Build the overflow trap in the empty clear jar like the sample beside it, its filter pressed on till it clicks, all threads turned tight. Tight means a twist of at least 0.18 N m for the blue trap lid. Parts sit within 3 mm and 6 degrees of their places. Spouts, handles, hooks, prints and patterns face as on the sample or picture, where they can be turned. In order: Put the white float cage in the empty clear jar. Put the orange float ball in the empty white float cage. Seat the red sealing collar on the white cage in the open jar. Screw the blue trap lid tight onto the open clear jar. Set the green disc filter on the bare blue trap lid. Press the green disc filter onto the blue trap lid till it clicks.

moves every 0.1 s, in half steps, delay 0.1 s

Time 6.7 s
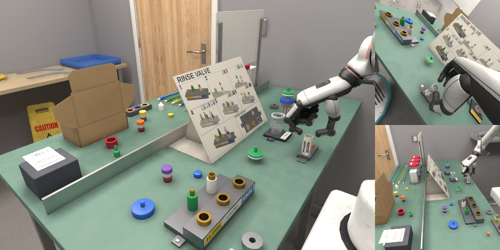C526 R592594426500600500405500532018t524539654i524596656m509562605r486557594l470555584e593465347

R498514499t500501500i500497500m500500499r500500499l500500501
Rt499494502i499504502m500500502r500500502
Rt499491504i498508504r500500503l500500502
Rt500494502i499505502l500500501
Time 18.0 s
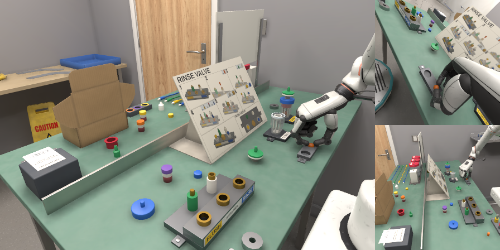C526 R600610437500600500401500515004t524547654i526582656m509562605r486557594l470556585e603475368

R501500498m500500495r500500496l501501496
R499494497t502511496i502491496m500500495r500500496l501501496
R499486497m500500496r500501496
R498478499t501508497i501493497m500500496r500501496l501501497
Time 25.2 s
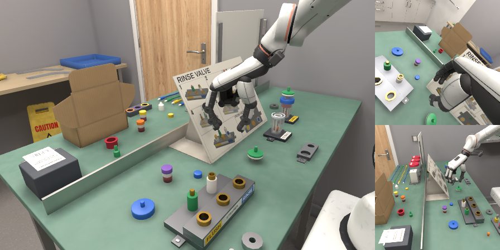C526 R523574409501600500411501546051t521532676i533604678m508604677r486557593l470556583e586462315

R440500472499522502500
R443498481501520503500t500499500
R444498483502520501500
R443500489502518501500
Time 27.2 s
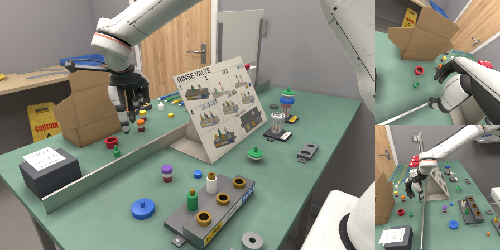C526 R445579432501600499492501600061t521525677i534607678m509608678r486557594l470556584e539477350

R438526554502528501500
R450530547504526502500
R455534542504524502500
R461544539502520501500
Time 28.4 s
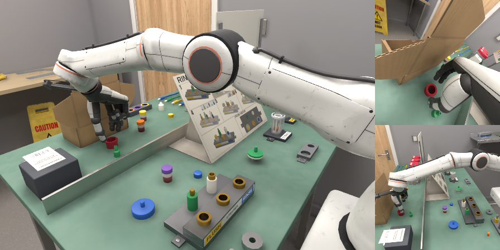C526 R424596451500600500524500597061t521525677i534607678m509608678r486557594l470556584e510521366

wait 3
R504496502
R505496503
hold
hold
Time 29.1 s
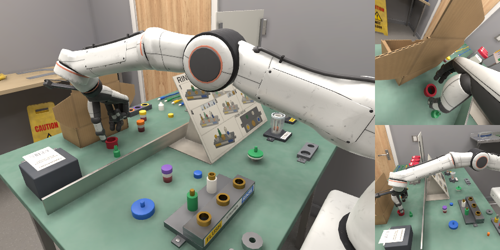C526 R424596451500600500524500597061t521525677i534607678m509608678r486557594l470556584e511521366

hold
R504514502
R506528505
R506536505
R503530504
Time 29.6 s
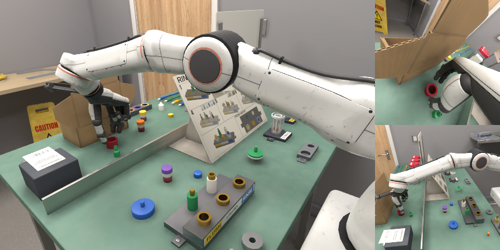C526 R425599452500600500524500597061t521525677i534607678m509608678r486557594l470556584e510522366

R503526499
R503518499
hold
hold
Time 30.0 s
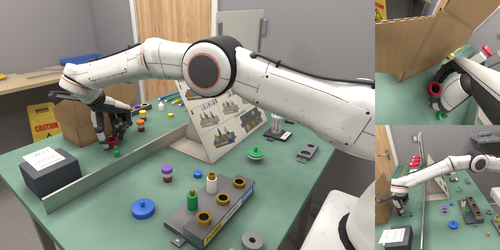C526 R425605452500600500524500597061t521525677i534607678m509608678r486557594l470556584e510524367

hold
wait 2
Rt500506500i500494500m500494500
Rt500511500i500488500m500489500
Rt500512500i500488500m500488500
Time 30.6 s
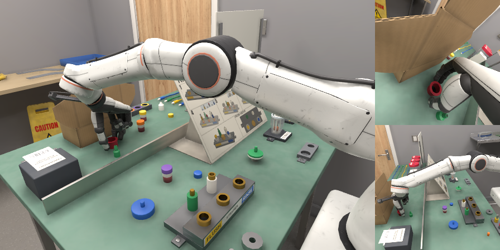C526 R425605452500600500524500597055t521528677i534604678m509605678r486557594l470556584e510524367

Rt500511500i500487500m500488500
Rt500510500i500494500m500489500
Rt500500499i499499499m499500499r500500499
Rt501504498i499499498m499501498r500500497l500500498
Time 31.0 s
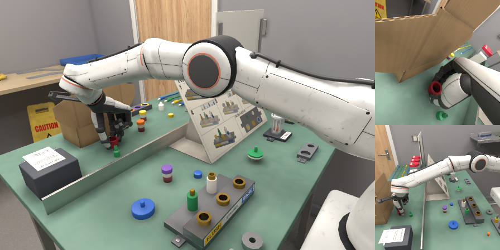C526 R425605452500600500524500597035t521537677i534593679m509592679r486557594l470556584e510524367

Rt501506497i499497498r500500496l501500496
R503488499r500500496
R503468499t501507499i499494500m500497500r500500496l501501496
R510440494r500500496l501501496
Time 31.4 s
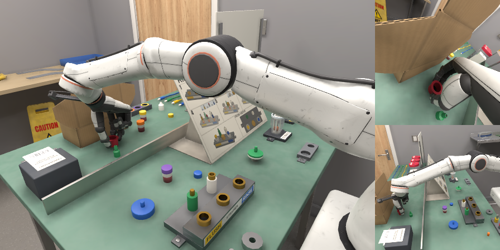C526 R425604452500600500524500597035t521538675i534594677m508594677r486557590l470556581e510524367

R520416483i499494499r500500496
R532412471500496500500t501508499i499494498m500496499r500501496l500501497
R543426463498492499500t501510498i499493498r500501496l500501497
R549440460498488499500t501511498r499501496l500501497
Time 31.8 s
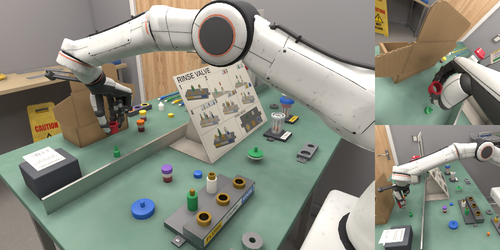C526 R429587448500600500522500598034t521538676i533593678m508592677r486557585l470558576e515509363

R553456455499482497500m500496499r499501497l500501497
R560468451499476497500t501511498r499501497
R566476448500472500500r500502498l500501498
R577478440500470500500
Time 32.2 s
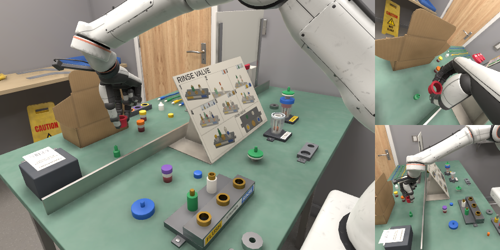C526 R441578437500600501506499600033t521538676i533593678m509592678r486558581l469559573e528488355

R584482434498468499500
R586488431496466498500r499502499
R588490430496464498500
R590492431498464499500
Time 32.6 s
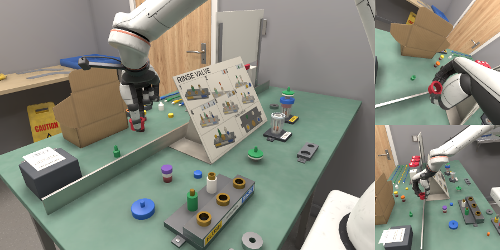C526 R459575423500600501480499598033t521538676i533593678m509592678r486560580l469559572e549471344

R591494433498464499500
R595496438496464498500
R594496450496468498500
R587496465496472498500
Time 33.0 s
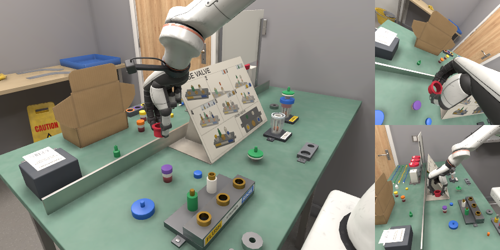C526 R479574409500600501454499589033t521538676i533593678m509592678r485561579l469559572e572462331

R577496476496474498500
R571496484496476498500
R564498492496478498500
R557498502498482499500
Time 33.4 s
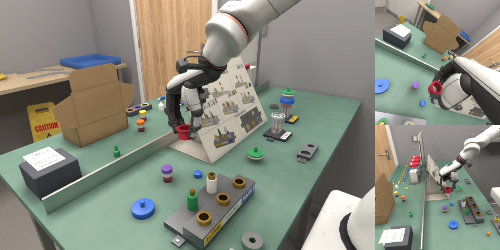C526 R495573403500600501437499578033t521538676i533593678m509592678r485561579l469559572e588461320

R555498505498482499500
R555498505498482499500
R553498511498482499500
R552498517499482497500
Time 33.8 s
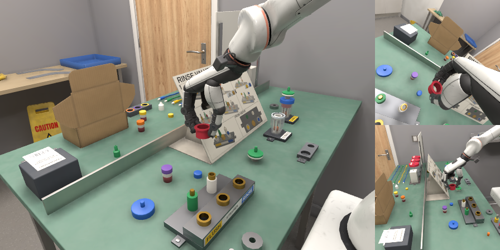C526 R508573404499600500427499568033t521538676i533593678m509592678r485561579l469559572e592462313

R548498519499484497500
R551498523500482500500
R557498533500478500500
R561500539500476500500
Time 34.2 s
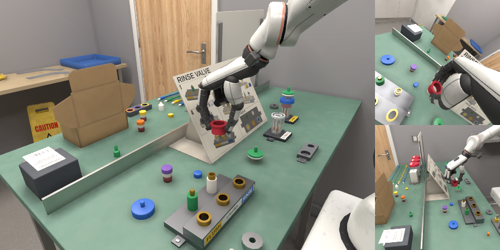C526 R519572409499600500418499558033t521538676i533593678m509592678r485561579l469559572e590462311

R565500548499472497500t500511498
R574500561499468497500
R578500572499466497500
R580502578501464498500
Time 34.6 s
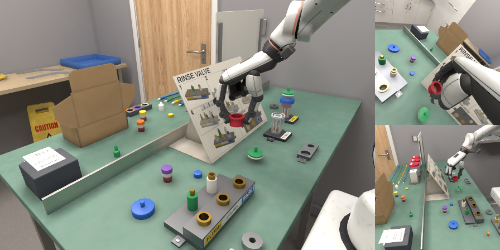C526 R534572421499600500408499538033t520539676i533593678m509592678r485561579l469559572e584461320

R581502580501466498500
R581502580499474497500
R580504578499484497500
R579504575499492497500
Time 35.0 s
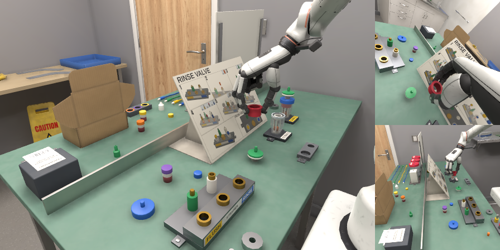C526 R552572438499600501401499517033t520539676i533593678m509592678r485561579l469559572e583463342

R577504574
R579504575
R576508571
R569512563
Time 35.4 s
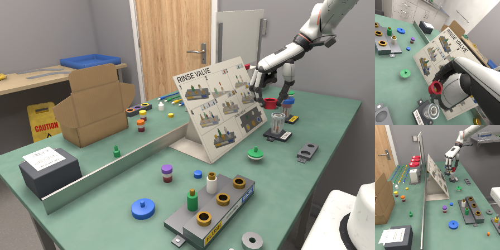C526 R569573455499600500401499515033t520539676i533593678m509592678r485561579l469559572e588469359

R555512547
R537510529
R518506513t501509498m500497499
R505500503t501508498
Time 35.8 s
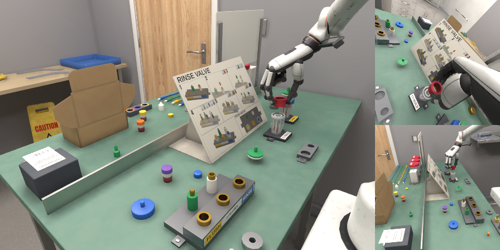C526 R580576465499600500401499515033t520539676i533593678m509592678r485561579l469559572e593475370

Rt501507499i499494499m501498500
R499498497
Rt501507498m500498499
hold
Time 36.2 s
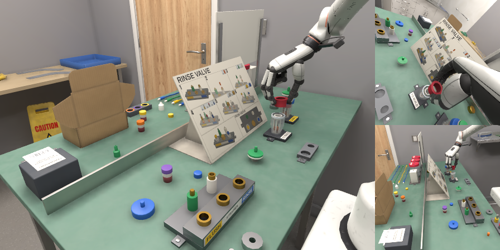C526 R581576465500600500401500515034t520538677i533593678m509593678r485561579l469559572e594475371

hold
hold
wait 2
R497498496
hold
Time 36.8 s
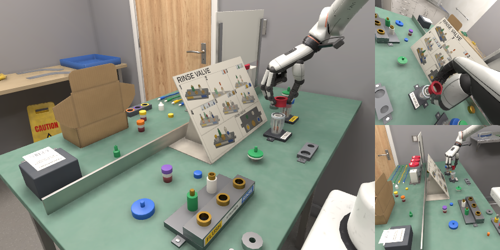C526 R581576465500600500401500515034t520538676i533593678m509593677r485561579l469559572e594475371

R497500496
hold
R499498497
hold
R499502497
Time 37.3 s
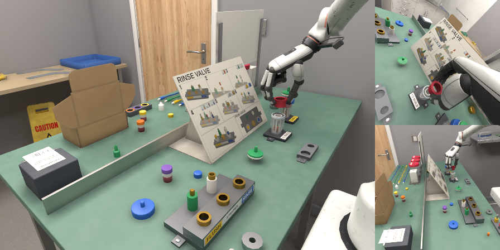C526 R580576465500600500401500515034t520538676i533593678m509593677r485561579l469559572e593475370

R497516496502500496500
R496526494501500494500
R496526494501500494500t502508499
R496522494501500494500
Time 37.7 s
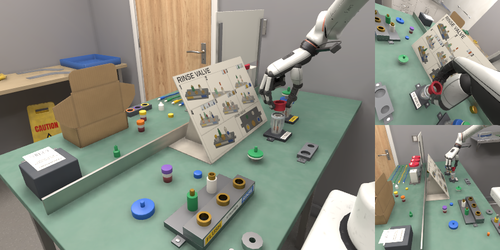C526 R580580464503600500401503515034t520538676i533593678m509593677r485561579l469559572e593475371

R496518496501500494500
R496512498501500494500
R499508497
R499506497
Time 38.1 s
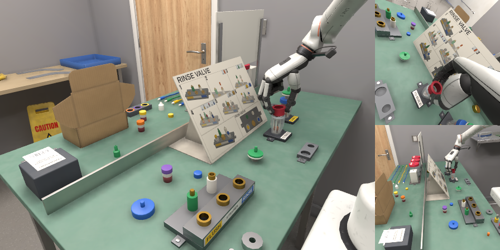C526 R579584464507600500401507515034t521538676i533593678m509592677r485561579l469559572e592475371

hold
R496502498
hold
R496502498500500504500
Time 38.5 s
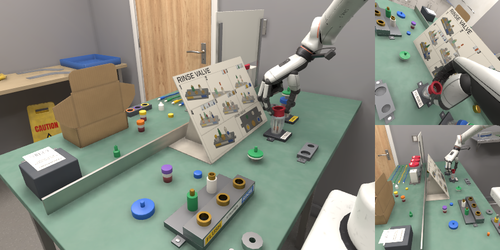C526 R579585464507600501401507515034t521538676i533593678m509592677r485561579l469559572e592475371

R499502497502500510500t502511498i499493498
R502502496503500513500t502512497m500497499
R504502497501500512500
R504502497502500510500
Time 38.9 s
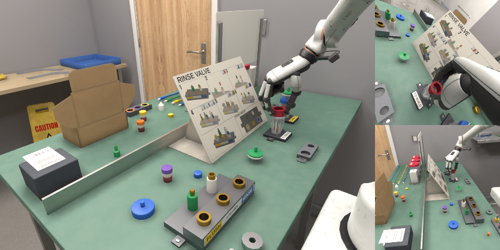C526 R579585464501600502401500515033t521538676i533592678m509592677r485561579l469559572e593476372

R504502497501500507500m500498500
R501502498500500504500
hold
R499502497
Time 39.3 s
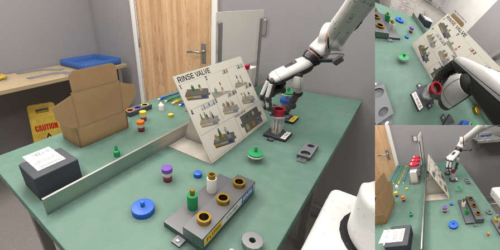C526 R580586464496600502401496515033t521538676i533593678m509592678r485561579l469559572e595477373

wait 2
R499500497t501507499i499496499m500498500
Rt500501500i500499500m500499500
Rt500499500i500501500m500501500
Rt500499500i500502500m500502500
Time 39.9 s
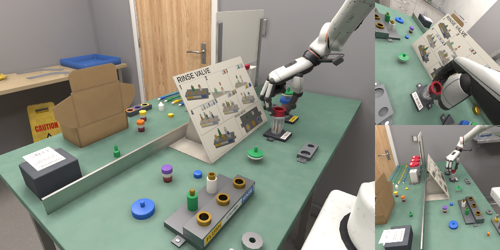C526 R580586464496600502401496515034t521537676i533593678m509592678r485561579l469559572e595477373

Rt500498500i500502500m500503500
Rt500498500i500503500m500503500
Rt501493500i500508500m500509500r500499502l501498503
Rt501493500i500509500m500509500r500499505l500498505
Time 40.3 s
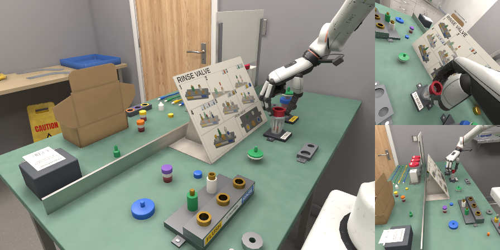C526 R580586464496600502401496515039t520535676i533595678m509595678r485561579l469559572e595477373

Rr501495507l501497508
Rm500503500r500498509l501498507
Rr500500506l501500504
Rr500501505l500500502
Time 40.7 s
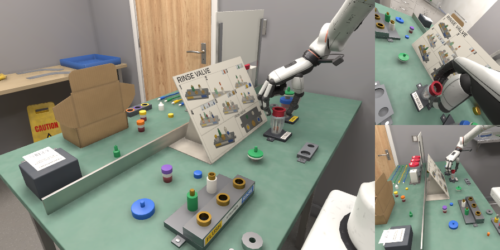C526 R580586464496600502401496515054t521529676i533604678m509604678r486557587l469556580e595477373

R499492497r500500503l500500503
R500480500499500497500r500500503
R500468500498500495500r500500502
R498466499496500494500
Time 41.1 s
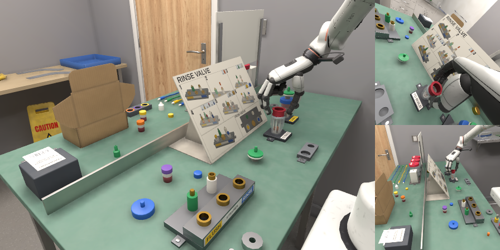C526 R580584464497600502401497515055t521528676i533604678m509604678r486557593l469556583e595476372

R499472497
R498484499
hold
hold
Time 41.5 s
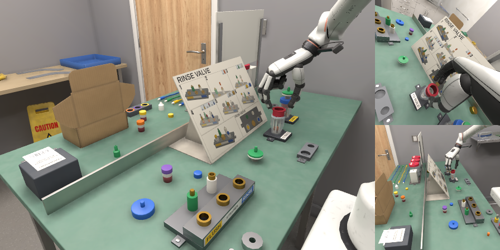C526 R580579464500600500401500515055t521528676i533604678m509604678r486558593l469556584e593475371

Rl501499501
Rt500504500i500495500m500495500
Rt500509500i500490500m500490500
Rt500511500i500488500m500488500
Rt500510501i500488500m500488500
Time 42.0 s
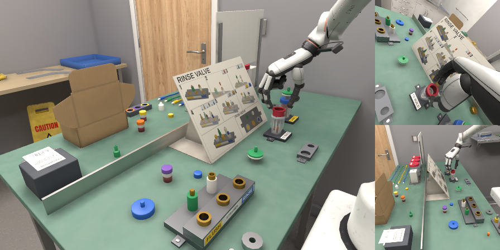C526 R580579464500600500401500515047t521532676i533600678m509600678r486557594l470555585e593475371

Rt500509501i500494500m500495500
Rt500503500i500496500m500496500
Rm500499500
Rt500505498i500495499m500495499r500500499l500501499
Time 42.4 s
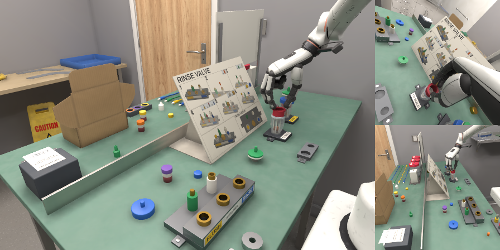C526 R580579464500600500401500515025t522543677i534589678m509590678r486557594l470555585e593475371

R501502498t500501500i500499500m500499500r500499500l500501500
R501510498t500505499i500497499m500497499l500500499
R499516497t500500501i500502500m500501500r500500501l501500500
R499518497m500501500
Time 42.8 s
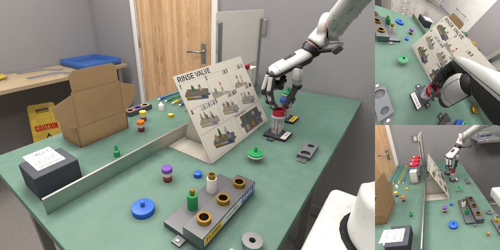C526 R580580464500600500401500515020t522545676i534586678m509587678r486557594l470556584e594475371

R500524496
R502528496i500503501m500502501
R501528498t500499500i501504501
R499528497
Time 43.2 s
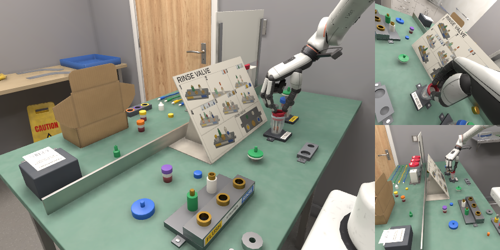C526 R580583464499600500401499515019t521546677i533586677m509587677r486557594l470556584e594476373

R499524497i501504502
Rt500499500m501503501
Rm501504502
Ri501507502
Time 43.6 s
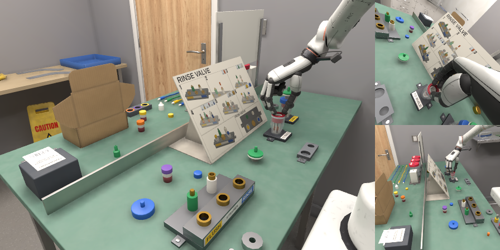C526 R580585464498600501401498515020t521545677i533584677m509587677r486557594l470556584e594477373

hold
R500522496i501508503m500503502
R500528496i501508503
R500532496i501509503
R502534496i502510503m500504502
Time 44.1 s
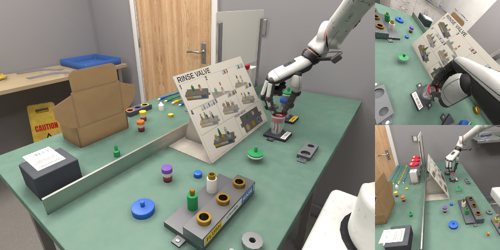C526 R580585464498600501401498515020t521545677i533584677m509587677r486557594l470556584e594477373

Ri502511503
Rt500501500i502512503
Ri502513503m500505502
R500526496t500496500i502518502m500510502
R499508497t500488500i501525502m500517502
R493486492t500480500i501533501m500524501
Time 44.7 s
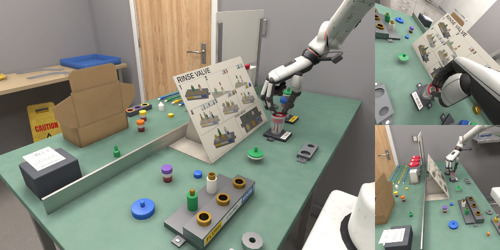C526 R580585464498600501401498515020t521545676i533586677m509588677r486557594l470556584e595477373

R474454480500498496500t500479500i500526499m499528500
R456438463500496496500i499507499m500515499
R438456445499492497500t500494500i500496500m500502500
R426480437500490500500i500493500m501495500
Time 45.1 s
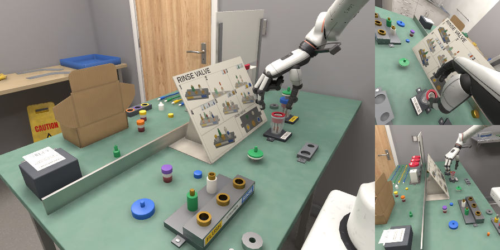C526 R575577460500600501401500514074t521523677i534619678m508617678r486557594l470556584e591473367

R421490434500490500500m500495500
R420494431499490502500i500498500
R420498431497490501500
R422500432497490501500
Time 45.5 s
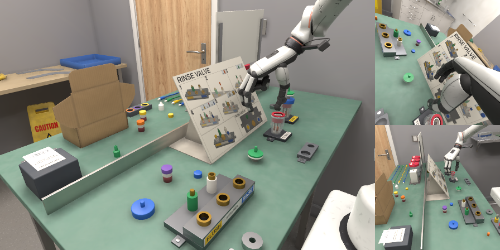C526 R558575446501600501400501506070t521521677i534612678m509612678r486557594l470556584e585467355

R420498431499490502500
R420498431499490502500
R422500432499488502500
R420500431499488502500
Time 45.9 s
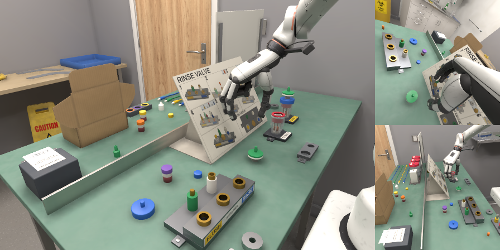C526 R540575431501600501400501498069t521521677i534611678m509612678r486557594l470556584e581464345

R422498432498488504500
R422498432498488504500
R422500432499488502500
R420500431499488502500
